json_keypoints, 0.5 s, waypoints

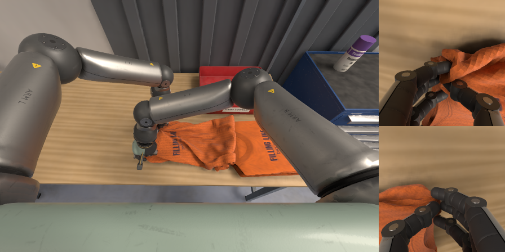R 389 203 872, 6 27 -96, -2 96 26, 0, tips 0 -12 143, 23 -5 143, 0 5 147, -23 -7 143. L 542 163 867, -5 22 -97, -1 -98 -22, 1, tips 0 10 144, 23 3 143, 0 -9 148, -23 4 144. Base. Head 0 57. Camera 126 2 1522, 54 0 -84, 0 -100 0
{"right": {"points": [382.3, 171.0, 987.2, 389.5, 193.2, 869.1, 389.0, 212.5, 874.4], "thumb": [0.0, -11.6, 143.1], "index": [23.0, -5.3, 143.1], "middle": [0.0, 4.9, 147.0], "ring": [-23.0, -7.3, 143.1]}, "left": {"points": [547.8, 136.7, 983.7, 541.7, 152.7, 864.5, 542.0, 173.3, 869.1], "thumb": [0.0, 9.6, 143.7], "index": [23.0, 3.0, 143.4], "middle": [0.0, -9.1, 147.9], "ring": [-23.0, 4.3, 144.2]}, "base": [0.0, 0.0, 0.000], "head": [0.000, 1.000]}

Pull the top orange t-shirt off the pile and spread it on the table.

{"right": {"points": [383.4, 189.2, 987.5, 390.9, 215.7, 870.2, 390.5, 234.8, 876.2], "thumb": [0.0, -1.2, 138.2], "index": [23.0, -5.4, 142.6], "middle": [0.0, -4.3, 143.2], "ring": [-23.0, -8.2, 142.5]}, "left": {"points": [550.0, 158.4, 984.8, 543.9, 175.9, 865.8, 544.1, 195.3, 870.3], "thumb": [0.0, -1.9, 138.0], "index": [23.0, 3.6, 142.9], "middle": [0.0, 3.0, 143.1], "ring": [-23.0, 6.3, 143.6]}, "base": [0.0, -0.4, 0.000], "head": [-0.007, 0.999]}
